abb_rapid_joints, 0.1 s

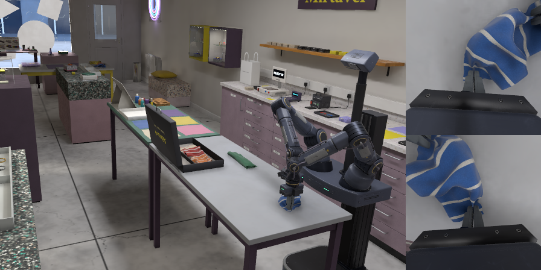R joints -11 53 29 105 -56 50 53, 401 24 864, 5 3 -100, 41 -91 -1, 2. L joints 7 47 21 95 -46 53 -49, 500 148 864, 1 0 -100, -100 0 -1, 2. Torso joints 519. Base. Camera 1681 1518 1774, -43 -85 -30, -90 44 4
T_ROB_R: MoveAbsJ [-11.1,53.2,28.6,105.3,-56.5,50.1,53.0], vmax, fine, tool0;
T_ROB_R: g_MoveTo 2.5;
T_ROB_L: MoveAbsJ [7.3,47.4,21.1,94.5,-46.4,53.2,-49.4], vmax, fine, tool0;
T_ROB_L: g_MoveTo 2.4;
Set_torso [518.6];
Set_base [0.0,0.0,0.0];

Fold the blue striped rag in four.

T_ROB_R: MoveAbsJ [-9.9,52.3,29.7,104.8,-55.6,51.8,48.9], vmax, fine, tool0;
T_ROB_R: g_MoveTo 0.0;
T_ROB_L: MoveAbsJ [7.3,46.7,21.5,94.3,-45.8,53.9,-49.9], vmax, fine, tool0;
T_ROB_L: g_MoveTo 3.1;
Set_base [0.0,-0.1,0.0];
